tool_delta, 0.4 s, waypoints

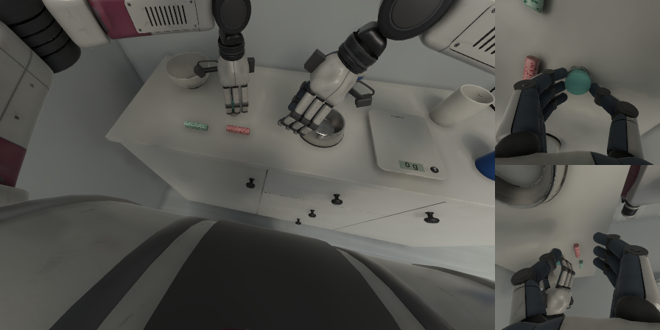R 110 300 294, -44 90 4, -20 -6 -98, 50, tips 0 -35 145, 23 33 147, 0 33 146, -23 33 147. L -37 368 409, -1 100 0, -14 0 99, 35, tips 0 27 145, 23 -24 146, 0 -25 147, -23 -23 147. Camera 404, 0 89 46, 100 0 0

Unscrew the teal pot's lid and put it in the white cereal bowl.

R500500500500500500499t500500500i500500500m500500500r500500500 L500500500500500500499t500500500i500501500m500501500r500508500
